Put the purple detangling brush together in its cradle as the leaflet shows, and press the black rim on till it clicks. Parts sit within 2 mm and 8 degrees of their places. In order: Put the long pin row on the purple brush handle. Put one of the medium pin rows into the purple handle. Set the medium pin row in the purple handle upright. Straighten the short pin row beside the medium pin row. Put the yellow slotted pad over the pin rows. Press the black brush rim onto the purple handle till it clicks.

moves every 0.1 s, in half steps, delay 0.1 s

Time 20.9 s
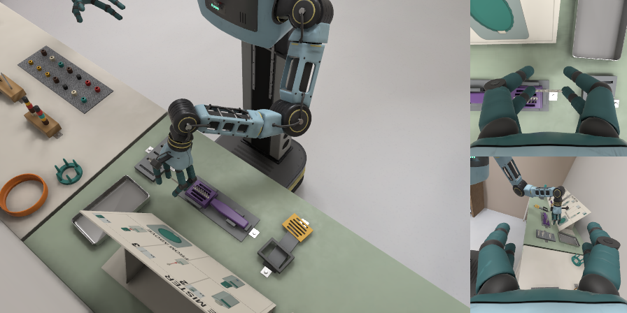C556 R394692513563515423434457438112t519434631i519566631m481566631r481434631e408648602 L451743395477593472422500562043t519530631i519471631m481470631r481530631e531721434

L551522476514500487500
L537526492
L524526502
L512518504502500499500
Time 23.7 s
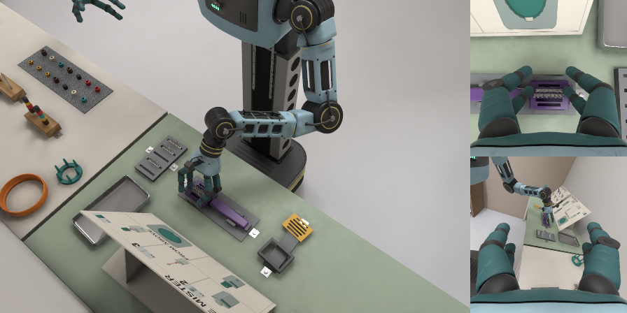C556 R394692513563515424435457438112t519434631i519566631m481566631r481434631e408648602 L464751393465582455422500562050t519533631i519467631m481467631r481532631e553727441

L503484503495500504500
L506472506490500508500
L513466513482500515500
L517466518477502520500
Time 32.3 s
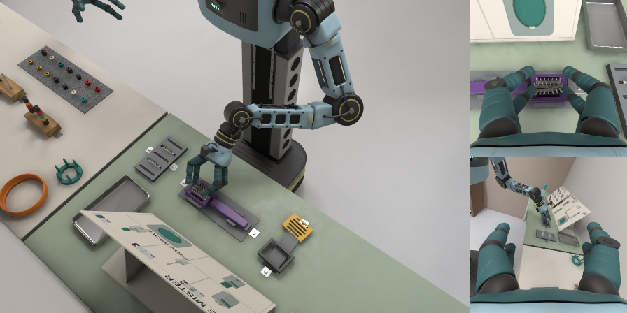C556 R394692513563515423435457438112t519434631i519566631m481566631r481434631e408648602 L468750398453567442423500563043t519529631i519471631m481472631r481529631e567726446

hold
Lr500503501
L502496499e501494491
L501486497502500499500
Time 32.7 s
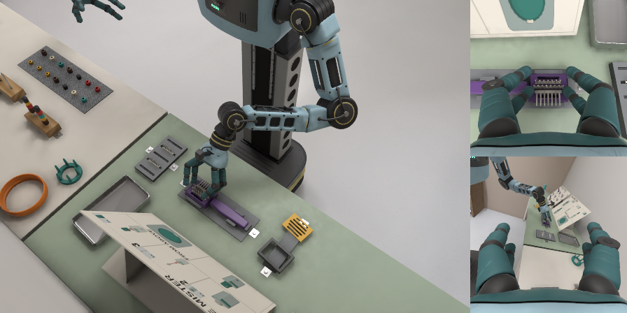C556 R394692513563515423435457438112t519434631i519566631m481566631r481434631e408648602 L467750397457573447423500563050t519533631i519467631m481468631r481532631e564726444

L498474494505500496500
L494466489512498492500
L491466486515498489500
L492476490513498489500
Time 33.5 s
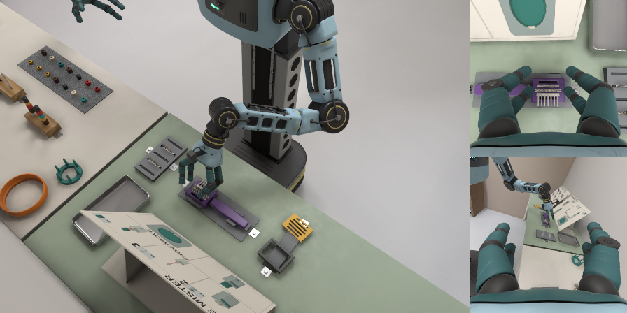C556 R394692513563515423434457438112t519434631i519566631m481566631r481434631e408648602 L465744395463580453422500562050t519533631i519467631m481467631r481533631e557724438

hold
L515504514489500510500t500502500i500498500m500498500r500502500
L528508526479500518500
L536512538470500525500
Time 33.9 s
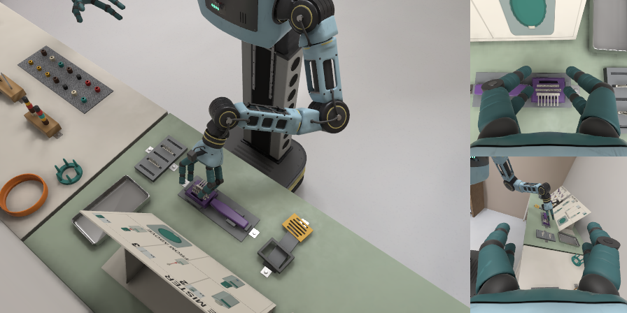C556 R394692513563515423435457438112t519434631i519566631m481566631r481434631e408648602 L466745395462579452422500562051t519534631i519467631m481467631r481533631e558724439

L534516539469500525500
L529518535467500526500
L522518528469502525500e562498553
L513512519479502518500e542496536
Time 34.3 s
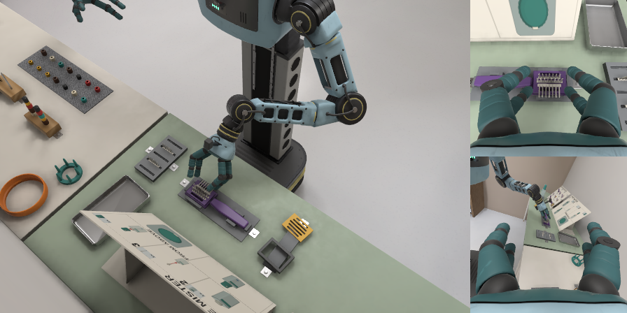C556 R394692513563515424435457438112t519434631i519566631m481566631r481434631e408648602 L471747401452563439421500562054t519535631i519465631m481465631r481535631e572725448

L508506510489502510500e521496518
Le507498508
hold
hold
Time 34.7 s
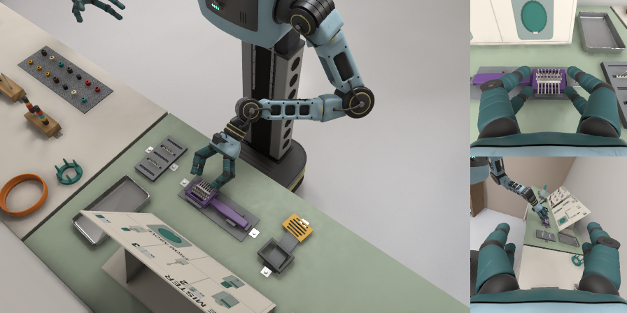C556 R394692513563515424435457438112t519434631i519566631m481566631r481434631e408648602 L472748403447553434422500563054t519535631i519465631m481465631r481535631e577725453

L503500501
L503504501493500504500t500499500i500502500m500502500r500498500
L503512503484500514500
L506516504475500521500
L506518506470500525500t500499500i500502500m500502500r500498500e510526585
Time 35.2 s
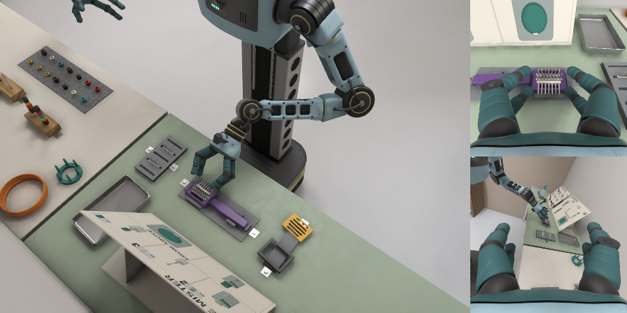C556 R394692513563515424435457438112t519434631i519566631m481566631r481434631e408648602 L472749403445549432422500563052t519535631i519466631m481466631r481534631e578725455

L506514506474500522500t500499500i500501500m500501500r500499500e502526586
L506510506m500500501
Lm500499500
L503502501
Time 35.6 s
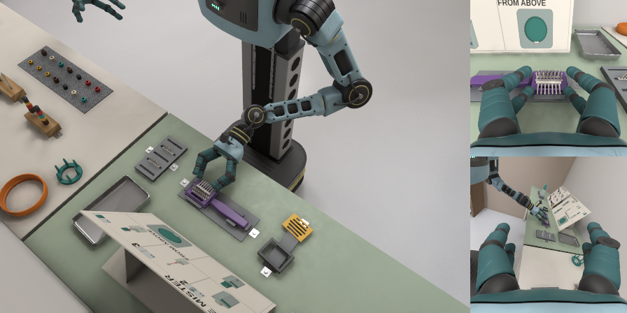C556 R394692513563515424435457438112t519434631i519566631m481566631r481434631e408648602 L473751404441532426422500563050t519534631i519467631m481467631r481533631e579729467

hold
hold
L502504499
L502508499e493508517
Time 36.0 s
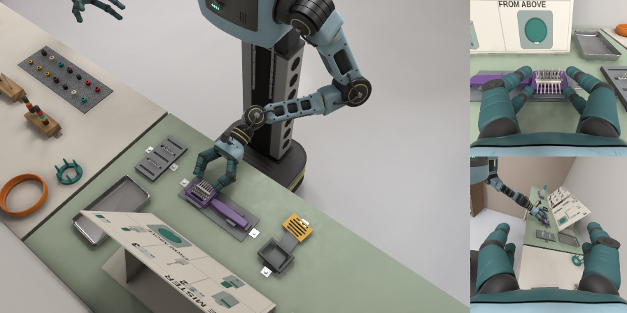C556 R394692513563515424435457438112t519434631i519566631m481566631r481434631e408648602 L473751404440531426422500563050t519534631i519467631m481467631r481533631e578729468

L502510499e491510524
L503510501e490510527
L503506501e491508524
L503504501e493508522
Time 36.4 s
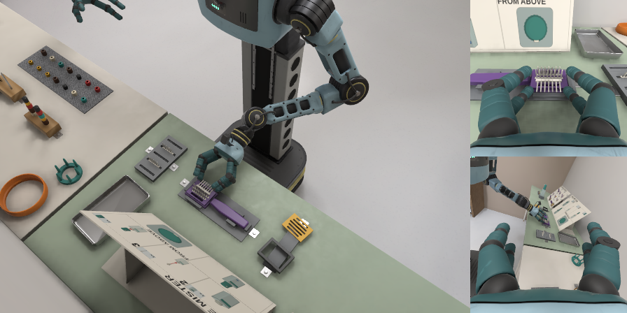C556 R394692513563515424435457438112t519434631i519566631m481566631r481434631e408648602 L473753404440531426422500563050t519534631i519467631m481467631r481533631e577730471

L502502499
hold
hold
Lt500495500i500504500m500505500r500496500
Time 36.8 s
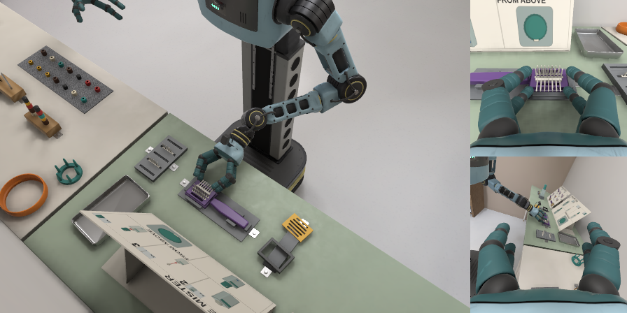C556 R394692513563515424435457438112t519434631i519566631m481566631r481434631e408648602 L473753404440531426422500563050t519534631i519467631m481467631r481533631e576731474

Lt500499500i500502500m500502500r500498500
Lt500496500i500503500m500504500r500496500
Lt500499500i500502500m500502500
Lt500498500m500502500
Li500502500m500502500r500498499
Li500502500r500498499
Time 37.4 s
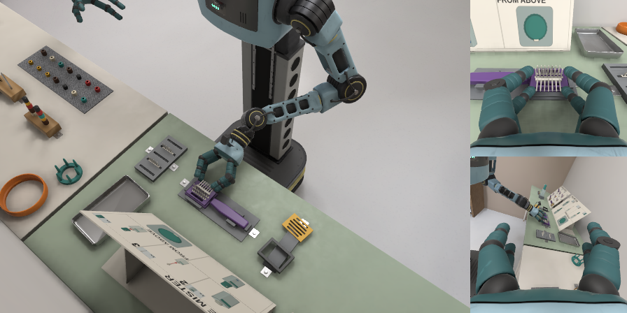C556 R394692513563515424435457438112t519434631i519566631m481566631r481434631e408648602 L473753404440531426422500563042t519530631i519471631m481470631r481529631e576732474

Li500501500m500501500r500499500
hold
Lm500501500
Lr500499500
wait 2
L501496497505500496500m500502500
L501494496512500492500
L498492494518500485500r500498499
L496490493525500481500
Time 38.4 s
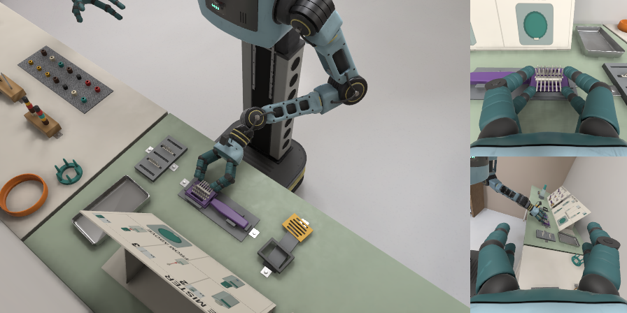C556 R394692513563515423435457438112t519434631i519566631m481566631r481434631e408648602 L473753404441535427422500562042t519529631i519472631m481471631r481530631e576731472

L496490493528500476500
L496490493531500475500
L496492493531502475500r500498500e469492432
L496492493533502474500m500499500r500499500e463492434
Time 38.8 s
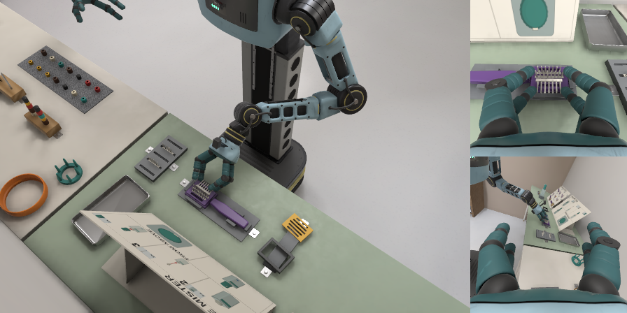C556 R394692513563515423435457438112t519434631i519566631m481566631r481434631e408648602 L472752402448554434422500562042t519529631i519472631m481472631r481528631e574730462

L496492493531502475500m500499500r500501500e457494443
L496492493528500476500e454496452
L497492497520500483500
hold
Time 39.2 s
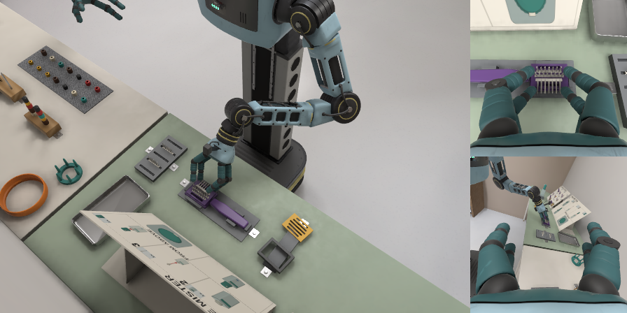C556 R394692513563515423435457438112t519434631i519566631m481566631r481434631e408648602 L471751401457572445422500562042t519529631i519472631m481471631r481529631e568729452

hold
hold
hold
hold
L506502504489500510500t500502500i500497500m500497500r500503500
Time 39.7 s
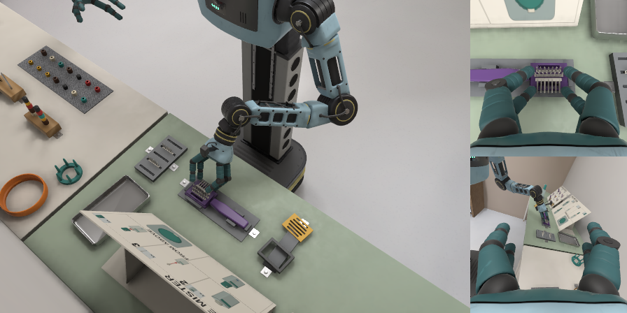C556 R394692513563515423435457438112t519434631i519566631m481566631r481434631e408648602 L471751401459574448422500562042t519529631i519472631m481471631r481529631e565729449

L511506509477500520500
L515508512469500527500t500502500i500497500
L513508513465500529500
L510506511465500529500
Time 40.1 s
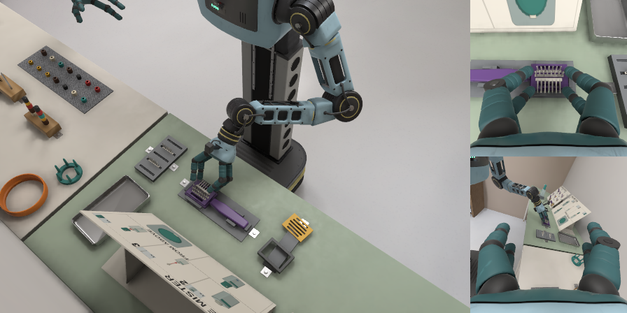C556 R394692513563515424435457438112t519434631i519566631m481566631r481434631e408648602 L472752402453565441422500562045t519531631i519469631m481469631r481531631e570729454

L508508510465500529500
L507508508465500529500
L508508510467500526500
L507506508475502519500
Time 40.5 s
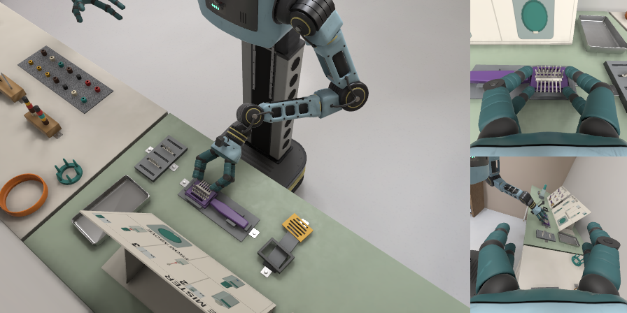C556 R394692513563515424435457438112t519434631i519566631m481566631r481434631e408648602 L472752403444543430422499562046t519531631i519469631m481469631r481532630e576730466

L506504506
hold
hold
hold
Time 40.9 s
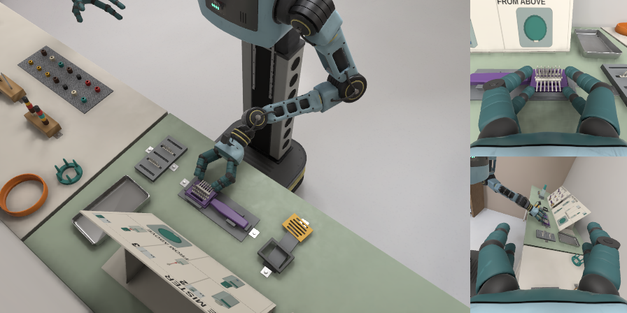C556 R394692513563515424435457438112t519434631i519566631m481566631r481434631e408648602 L473753404440531426422500563046t519531631i519469631m481469631r481532630e576731474

hold
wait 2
L502502499
hold
L502504499
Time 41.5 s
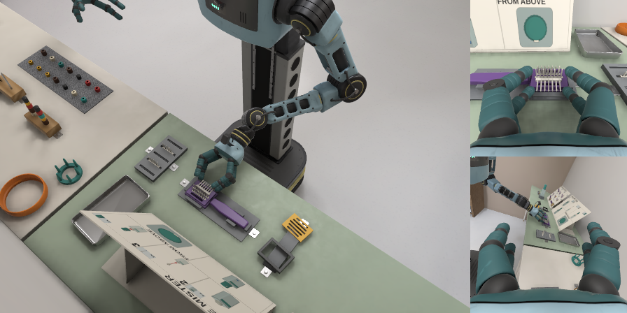C556 R394692513563515424435457438112t519434631i519566631m481566631r481434631e408648602 L473753404440531426422500563046t519531631i519469631m481469631r481532630e576731475

hold
L503502501
L503502501
L503502501
L502504499
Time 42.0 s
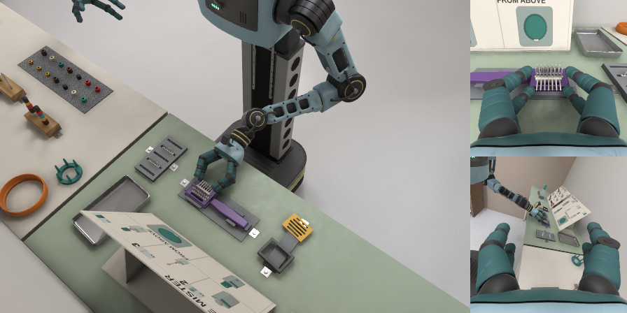C556 R394692513563515424435457438112t519434631i519566631m481566631r481434631e408648602 L473753404440530426422500563046t519531631i519469631m481469631r481532630e576732475

hold
L502500499r500500501
hold
hold
hold
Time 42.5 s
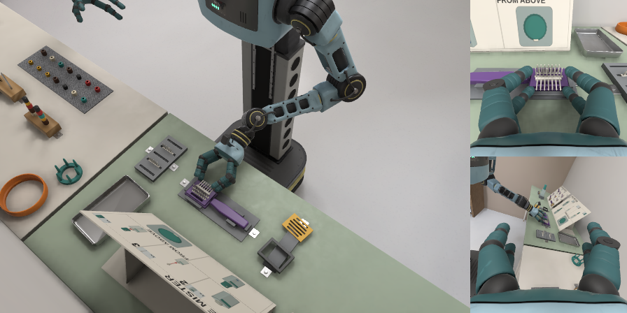C556 R394692513563515423435457438112t519434631i519566631m481566631r481434631e408648602 L473753404440531426422500563046t519531631i519469631m481468631r481531631e576732475

L502500499
hold
Lr500501500
L502500499500498500500
hold
L501498497m500499500
hold
